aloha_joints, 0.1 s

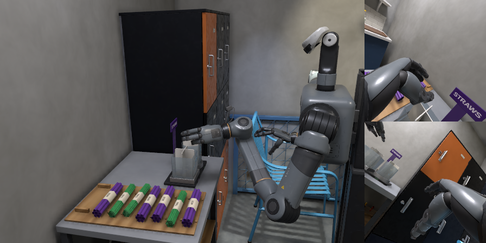R joints -20 102 -67 137 -89 -85 146, 292 -271 62, 78 1 -62, 62 0 78, 96, tips 17 -13 122, 29 106 123, 6 107 125, -18 107 121. L joints 13 21 -40 126 -50 -88 131, 549 140 229, 93 -20 -32, -26 -95 -16, 40, tips 17 -19 124, 26 -75 125, 6 -76 125, -13 -40 66. Torso joints 607. Base. Camera 136 1256 663, 35 -89 -30, -93 -36 -4
[0.235, 0.372, -0.706, 2.202, -0.867, -1.538, 2.292, 0.42, 0.017, -0.019, 0.124, 0.026, -0.075, 0.125, 0.006, -0.076, 0.125, -0.013, -0.040, 0.066, -0.344, 1.773, -1.178, 2.388, -1.554, -1.486, 2.540, 1.00, 0.017, -0.013, 0.122, 0.029, 0.106, 0.123, 0.006, 0.107, 0.125, -0.018, 0.107, 0.121, 0.607, 0.000, 0.000, 0.000]

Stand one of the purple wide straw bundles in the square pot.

[0.158, 0.515, -0.583, 2.288, -0.653, -1.410, 2.168, 0.42, 0.017, -0.018, 0.124, 0.026, -0.075, 0.125, 0.006, -0.076, 0.125, -0.013, -0.040, 0.066, -0.344, 1.774, -1.178, 2.389, -1.553, -1.486, 2.539, 1.00, 0.017, -0.013, 0.122, 0.029, 0.106, 0.124, 0.006, 0.107, 0.125, -0.018, 0.107, 0.121, 0.606, 0.000, 0.000, 0.000]
